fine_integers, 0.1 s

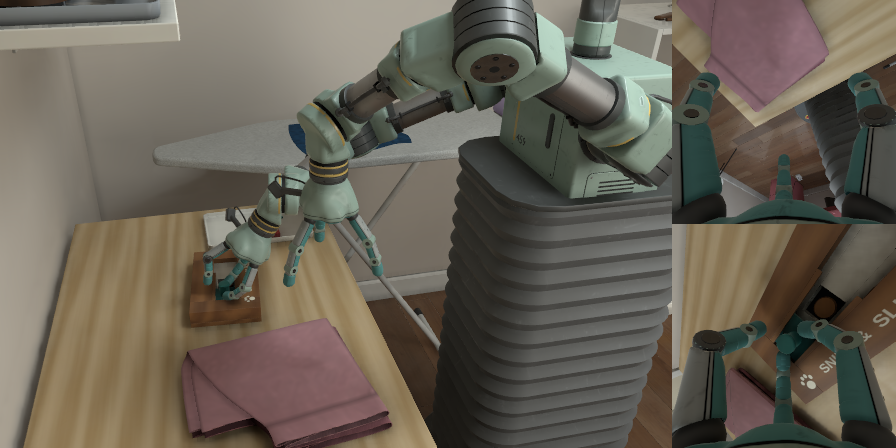R 684 -112 838, 55 -3 -84, -84 3 -55, 39, tips 0 -31 146, 24 12 147, -22 12 147. L 510 117 1019, 0 0 -100, 0 -100 0, 142, tips 0 82 147, 71 -41 147, -71 -41 147. Base. Camera 683 968 1568, -19 -85 -49, -98 21 1
68420,-11193,83796,-18659,19309,-5872,3896,0,-3096,14631,2382,1234,14729,-2181,1151,14656,51026,11721,101889,-31409,-6,23,14210,0,8202,14656,7109,-4107,14652,-7110,-4105,14652,0,0,0

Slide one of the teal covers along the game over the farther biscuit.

67904,-11593,85286,-18628,19343,-5938,3975,0,-2710,14632,2492,1316,14725,-2422,1397,14669,51025,11730,101890,-31408,3,2,14210,0,8202,14656,7109,-4108,14652,-7110,-4105,14652,11,-18,1
